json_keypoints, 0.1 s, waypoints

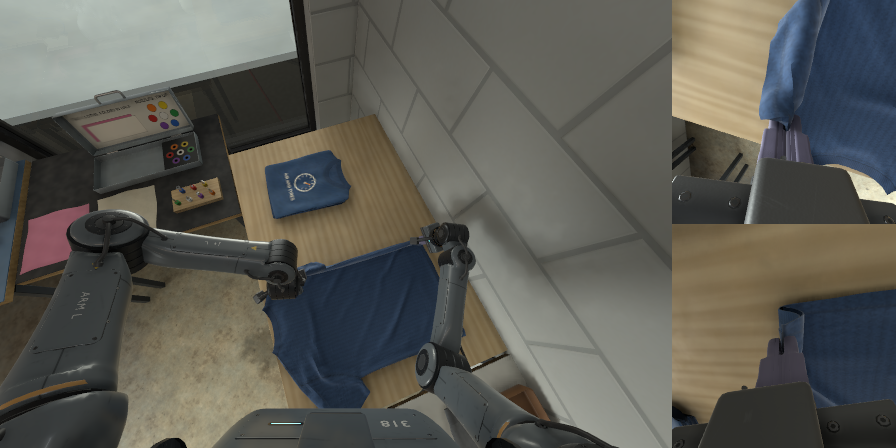R 484 -331 72, 23 8 -97, -91 -33 -25, 3. L 330 139 157, 23 7 -97, -91 -33 -24, 4. Base. Head 0 69. Camera 216 0 925, 36 0 -93, 0 -100 0
{"right": {"points": [455.7, -340.7, 188.3, 493.9, -327.2, 74.8, 473.3, -334.6, 69.2]}, "left": {"points": [303.0, 130.5, 273.8, 319.4, 135.4, 154.4, 341.3, 143.3, 160.1]}, "base": [0.0, 0.0, 0.000], "head": [0.000, 1.199]}

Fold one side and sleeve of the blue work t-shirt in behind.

{"right": {"points": [442.3, -345.7, 188.2, 478.4, -332.8, 74.0, 460.2, -339.4, 69.3]}, "left": {"points": [264.0, 117.2, 269.8, 285.4, 123.9, 151.5, 304.5, 130.7, 157.1]}, "base": [0.1, 0.5, 0.000], "head": [-0.004, 1.192]}
